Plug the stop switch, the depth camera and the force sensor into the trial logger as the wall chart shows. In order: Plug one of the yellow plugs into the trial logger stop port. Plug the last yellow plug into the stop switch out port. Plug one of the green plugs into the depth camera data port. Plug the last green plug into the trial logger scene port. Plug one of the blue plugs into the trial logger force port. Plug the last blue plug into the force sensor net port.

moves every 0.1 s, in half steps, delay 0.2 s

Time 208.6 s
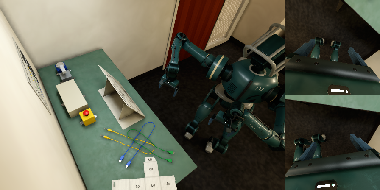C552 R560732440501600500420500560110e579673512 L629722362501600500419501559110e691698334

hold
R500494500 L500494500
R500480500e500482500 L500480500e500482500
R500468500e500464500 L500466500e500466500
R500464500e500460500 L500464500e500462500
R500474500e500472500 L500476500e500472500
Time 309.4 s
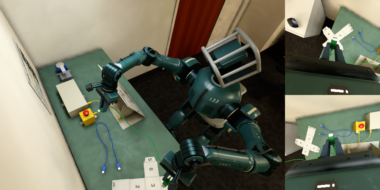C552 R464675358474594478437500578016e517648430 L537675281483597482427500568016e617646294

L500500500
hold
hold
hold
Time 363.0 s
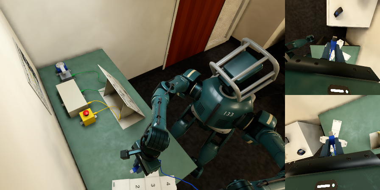C552 R507674292475596487452500588016e535648368 L576674256506599487409500459016e641644283

B499486498
B500484498
B499482497
B499480497
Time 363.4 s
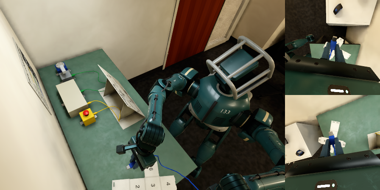C552 R504674296475596487452500588016e532648372 L573674260505599487408500460016e637644286

B499478497
B499475496
B499473496
B499472496
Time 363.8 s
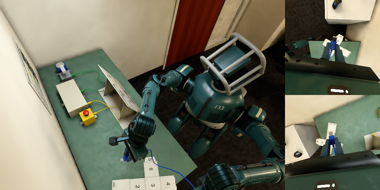C552 R496674303475596487453500588016e525648379 L565674267505599487408500461016e630644292

B498470496
B498469495
B498467495
B499466495
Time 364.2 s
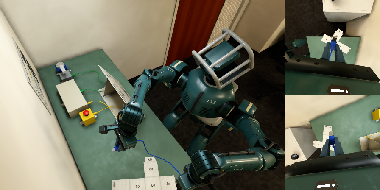C552 R487674312475596487454500589016e517648389 L556674275505599487408500462016e620644301

B498464495
B498463494
B498462494
B498461494
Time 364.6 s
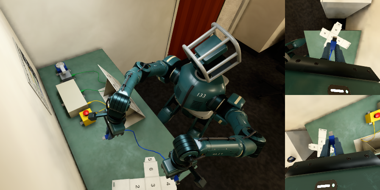C552 R476674325475596488455500589016e506648401 L544674286505599487407500463016e608644311

B498461495
B498461494
B498461494
B498460494
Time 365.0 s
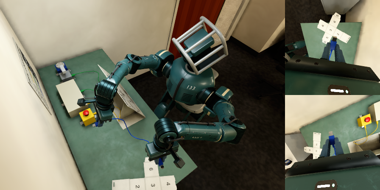C552 R461674341475596488457500590016e494648415 L529674301505599487406500465016e595644324

B498459494
B498459494
B498461494
B498461494
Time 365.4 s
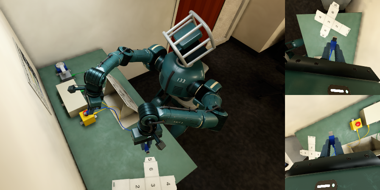C552 R450674354474596489459500591016e482648430 L517674314505599487406500466016e581644337

B498461494
B498462495
B498463495
B499464495
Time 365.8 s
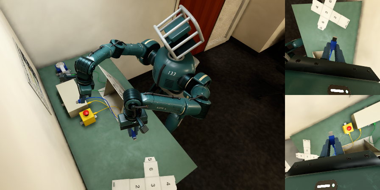C552 R435674372474596489460500592016e471648445 L501674330504599487405500468016e568644350

B499465495
B498466495
B498467495
L500498500 B498469495
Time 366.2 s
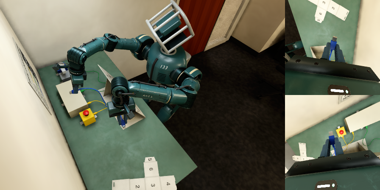C552 R425674385474596489462500592016e460648459 L490674341504599487405500470016e556644362

B499470495
B499472496
B499475496
B499476497
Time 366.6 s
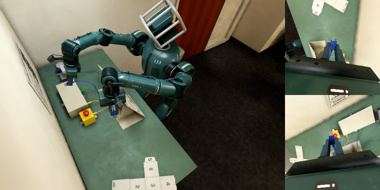C552 R414674399474596490463500593016e451648471 L478674355504599487404500471016e546644373

B499478497
B499480497
B499483497
B499485498
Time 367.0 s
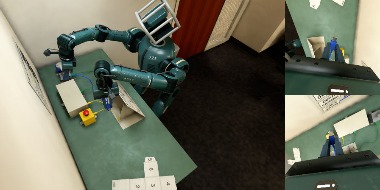C552 R406674409474596490464500593016e445648480 L470674364504599487404500472016e538644381

B499487498
B499489498
B500492499
B500494499
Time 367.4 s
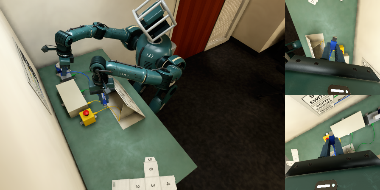C552 R402674415474596490465500594016e441648486 L465674370504599487404500473016e533644386

hold
B500498498
B500495490
B499490477
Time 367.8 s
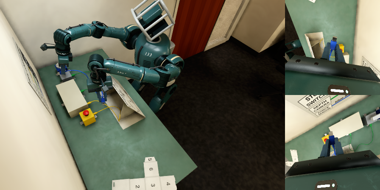C552 R400674418474596490465500594016e439648489 L463674372504599487404500473016e531644389

B497483462
B496478450
B496473441
B495470434
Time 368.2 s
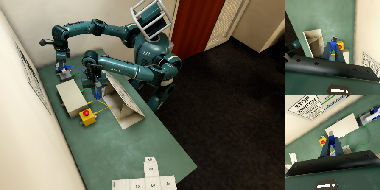C552 R393674430473596492471500596016e436648498 L453674380503599487402500480016e522644392

B495468428
B494467426
B494468427
B495469430
